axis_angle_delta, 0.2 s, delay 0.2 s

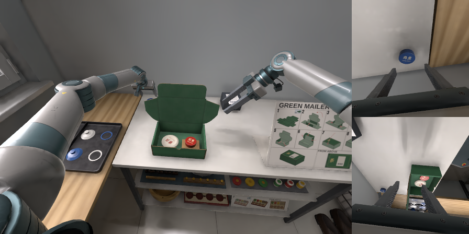R 735 2 214, -11 59 -80, -98 -18 0, 69. L 888 509 71, 54 15 -83, -26 96 0, 89. Base. Head 20 41. Camera 137 31 628, 70 26 -66, 35 -94 0

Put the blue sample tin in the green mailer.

right position: -0.1 0.0 0.1
left position: 0.5 -0.2 -0.2; rotation: 0.51 -0.82 0.26 0.8
base: 0.0 0.0 0.0
